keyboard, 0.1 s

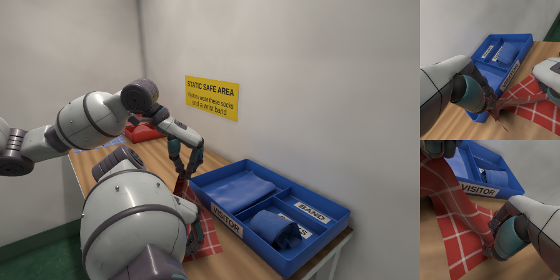R -73 456 447, 0 100 0, 100 0 -3, 18, tips 22 38 153, 30 77 155, 6 76 155. L -67 331 592, -1 100 0, -100 -1 -7, 0, tips 21 -48 154, 29 -62 155, 6 -59 154. Base. Camera 477, 0 36 93, 100 -1 0

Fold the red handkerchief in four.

R> x8 thumb 0 2 0 index 0 -1 0 middle 0 -1 0
